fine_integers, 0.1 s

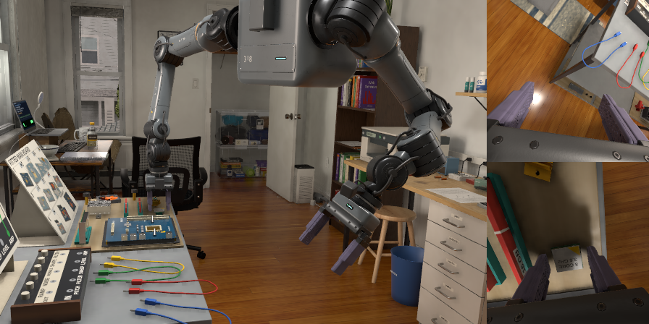R 117 -546 36, 0 0 -100, -92 38 0, 54. L 192 330 171, 53 -28 -80, -8 -96 28, 94. Camera 858 932 517, -60 -78 -18, -80 60 3
11729,-54646,3596,-17468,26099,43,5431,19180,33048,17125,27309,72,8080,9400

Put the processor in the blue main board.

11750,-54691,3590,-17465,26088,-55,1431,19178,33054,17129,27311,78,8081,9400
